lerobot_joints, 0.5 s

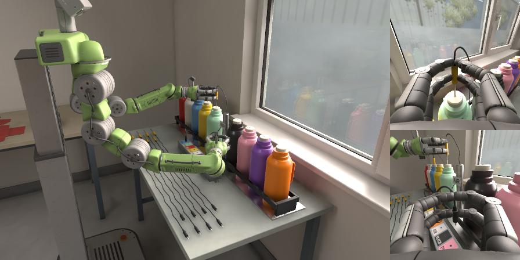R joints 30 -4 46 47 122 -104 32, 596 -208 218, 56 83 0, 83 -56 0, 0, tips 18 -6 129, 18 4 129, -18 10 129, -18 -11 129. L joints -1 -14 75 43 82 -43 33, 714 45 358, 81 -58 0, -58 -81 -3, 0, tips 19 6 146, 18 -9 146, -18 -12 146, -18 12 146. Torso joints 684. Base. Camera -21 -1279 791, 39 83 -39, 91 -42 -1
{"right_j1.pos": 30.3, "right_j2.pos": -4.0, "right_j3.pos": 45.8, "right_j4.pos": 47.3, "right_j5.pos": 122.4, "right_j6.pos": -103.9, "right_j7.pos": 31.7, "right_grip.pos": 0, "right_thumb_x.pos": 17.6, "right_thumb_y.pos": -6.2, "right_thumb_z.pos": 129.4, "right_index_x.pos": 18.4, "right_index_y.pos": 4.3, "right_index_z.pos": 129.5, "right_middle_x.pos": -18.4, "right_middle_y.pos": 10.2, "right_middle_z.pos": 128.9, "right_ring_x.pos": -18.4, "right_ring_y.pos": -10.7, "right_ring_z.pos": 128.9, "left_j1.pos": -0.7, "left_j2.pos": -14.1, "left_j3.pos": 75.1, "left_j4.pos": 43.4, "left_j5.pos": 82.2, "left_j6.pos": -43.3, "left_j7.pos": 33.2, "left_grip.pos": 0, "left_thumb_x.pos": 18.7, "left_thumb_y.pos": 6.4, "left_thumb_z.pos": 146.1, "left_index_x.pos": 18.4, "left_index_y.pos": -8.9, "left_index_z.pos": 145.6, "left_middle_x.pos": -18.4, "left_middle_y.pos": -11.7, "left_middle_z.pos": 146.2, "left_ring_x.pos": -18.4, "left_ring_y.pos": 11.6, "left_ring_z.pos": 146.3, "t1.pos": 684.4, "forward.pos": 0.0, "left.pos": 0.0, "turn_left.pos": 0.0}

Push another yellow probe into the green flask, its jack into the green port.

{"right_j1.pos": 30.1, "right_j2.pos": -3.3, "right_j3.pos": 45.4, "right_j4.pos": 46.7, "right_j5.pos": 122.3, "right_j6.pos": -103.7, "right_j7.pos": 31.4, "right_grip.pos": 0, "right_thumb_x.pos": 18.2, "right_thumb_y.pos": 14.4, "right_thumb_z.pos": 111.8, "right_index_x.pos": 18.4, "right_index_y.pos": -25.3, "right_index_z.pos": 101.8, "right_middle_x.pos": -18.4, "right_middle_y.pos": -19.4, "right_middle_z.pos": 104.4, "right_ring_x.pos": -18.4, "right_ring_y.pos": 18.8, "right_ring_z.pos": 104.5, "left_j1.pos": -0.9, "left_j2.pos": -11.4, "left_j3.pos": 65.6, "left_j4.pos": 44.1, "left_j5.pos": 88.6, "left_j6.pos": -41.3, "left_j7.pos": 23.6, "left_grip.pos": 0, "left_thumb_x.pos": 18.0, "left_thumb_y.pos": -0.2, "left_thumb_z.pos": 142.9, "left_index_x.pos": 18.4, "left_index_y.pos": 0.5, "left_index_z.pos": 141.4, "left_middle_x.pos": -18.4, "left_middle_y.pos": 0.1, "left_middle_z.pos": 141.4, "left_ring_x.pos": -18.4, "left_ring_y.pos": 0.3, "left_ring_z.pos": 141.4, "t1.pos": 683.9, "forward.pos": -0.1, "left.pos": -0.1, "turn_left.pos": 0.0}
